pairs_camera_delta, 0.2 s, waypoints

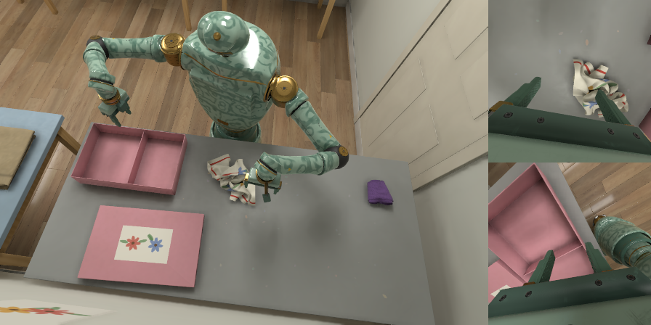R -500 -186 1090, -7 43 90, 41 -81 42, 59. L 66 99 1033, -6 43 90, -98 -22 4, 105. Base. Camera 1112, 5 -42 -90

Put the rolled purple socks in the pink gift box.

R: position x=+1 y=-1 z=+0 rotation rx=+0.1 ry=+0.0 rz=-0.3 | L: position x=+62 y=-1 z=+5 rotation rx=+0.3 ry=-0.2 rz=+0.2 | base forward=+0 left=+0 turn_left=+0.0
